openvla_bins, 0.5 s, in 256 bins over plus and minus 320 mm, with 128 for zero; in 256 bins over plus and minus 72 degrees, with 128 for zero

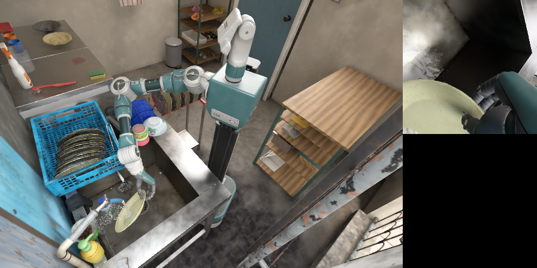R -272 288 956, -21 98 3, 75 14 65, 0, tips 16 50 121, 21 65 124, 4 61 124, -12 56 120, -28 62 109. Base. Camera 1251, 9 -66 -75

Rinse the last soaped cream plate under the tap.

130 124 131 128 130 127 0 128 128 128 128 128 128 128 128 128 128 128 128 128 128 128 128 128 128
